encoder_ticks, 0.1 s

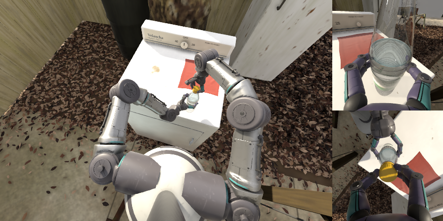R joints 122 -2 49 55 -39 -81 -8, 412 -28 1113, 0 0 -100, 68 73 0, 22, tips 0 -17 95, 8 15 96, -8 18 97. L joints 101 13 42 107 -19 54 47, 417 -28 1011, 78 -57 -26, -59 -81 0, 51, tips 0 33 96, 8 -29 97, -8 -29 96. Torso joints 406. Camera 40 15 1623, 41 11 -90, 25 -97 0
3438,2028,2600,2671,1604,1130,1963,22,0,-17,95,8,15,96,-8,18,97,3200,2201,2531,3269,1836,2666,2578,51,0,33,96,8,-29,97,-8,-29,96,406

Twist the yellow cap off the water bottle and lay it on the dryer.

3427,2047,2639,2680,1562,1118,1672,7,0,9,81,8,-5,87,-8,-8,85,3198,2201,2530,3267,1835,2664,2578,36,0,6,90,8,-7,93,-8,-9,93,406
